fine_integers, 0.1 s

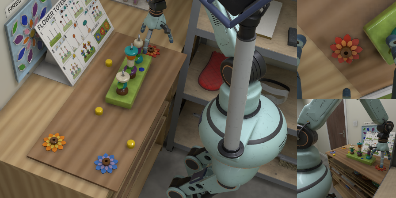R 421 -218 88, -1 1 -100, 84 54 0, 142, tips 0 -82 147, 70 40 147, -71 41 146. Base. Camera -184 1170 1378, 26 -62 -74, -88 -47 8
42144,-21769,8765,-15016,-27476,-52,14210,0,-8248,14687,7036,4034,14695,-7079,4109,14632,0,0,0

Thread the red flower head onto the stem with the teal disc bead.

42538,-21691,8665,-15027,-27481,-58,14210,0,-8272,14654,7059,4055,14684,-7102,4130,14620,-1,-2,-1
